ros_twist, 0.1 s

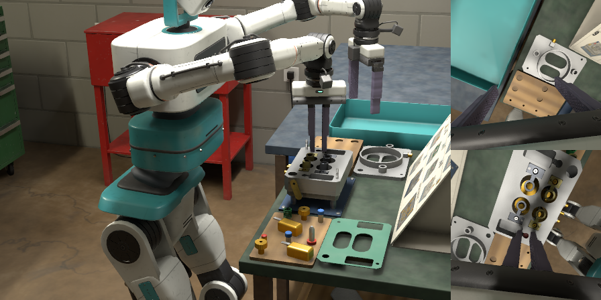R 414 31 99, 0 0 -100, -96 -30 0, 18. L 483 261 148, 0 0 -100, 59 -81 0, 128. Base. Camera 826 -1628 794, -34 86 -38, 93 36 -4

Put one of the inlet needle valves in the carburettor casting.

right_twist: {linear: {x: 0.000, y: 0.000, z: 0.000}, angular: {x: 0.00, y: 0.00, z: 0.00}}
right_gripper: {position: 0.026}
left_twist: {linear: {x: 0.000, y: 0.000, z: 0.000}, angular: {x: 0.00, y: 0.00, z: 0.00}}
left_gripper: {position: 0.128}
cmd_vel: {linear: {x: 0.000, y: 0.000}, angular: {z: 0.00}}
